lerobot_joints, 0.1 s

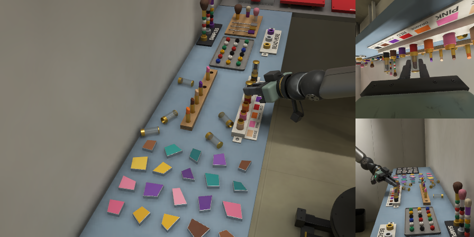R joints -78 68 -63 120 45 -6 35, 587 114 71, 76 -43 -48, 49 87 1, 20. Torso joints 495. Base. Camera 501 1000 689, 26 -72 -64, -95 -32 -3
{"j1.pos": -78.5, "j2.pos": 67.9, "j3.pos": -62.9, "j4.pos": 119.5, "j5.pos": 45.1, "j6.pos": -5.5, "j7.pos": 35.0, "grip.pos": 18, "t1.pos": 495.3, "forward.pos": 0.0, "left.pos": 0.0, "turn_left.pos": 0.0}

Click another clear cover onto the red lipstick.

{"j1.pos": -77.8, "j2.pos": 66.7, "j3.pos": -62.4, "j4.pos": 119.6, "j5.pos": 44.4, "j6.pos": -5.4, "j7.pos": 34.6, "grip.pos": 0, "t1.pos": 494.2, "forward.pos": 0.2, "left.pos": 0.0, "turn_left.pos": 0.0}
